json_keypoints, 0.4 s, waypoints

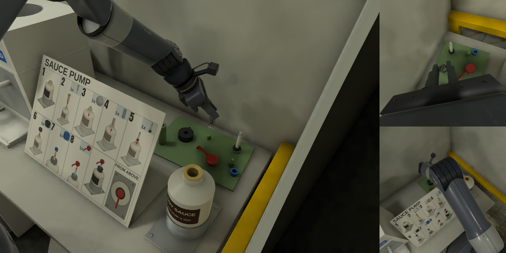R 712 -154 144, 41 -49 -77, -76 -65 0, 21. Base. Camera 149 -397 613, 65 37 -66, 54 -84 7
{"arm": {"points": [662.8, -95.4, 236.0, 728.0, -140.7, 143.7, 696.8, -167.1, 143.7]}, "base": [0.0, 0.0, 0.000]}

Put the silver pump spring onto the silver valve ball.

{"arm": {"points": [548.7, -146.5, 344.4, 611.0, -194.7, 251.8, 581.2, -218.3, 251.9]}, "base": [0.1, -0.3, 0.000]}
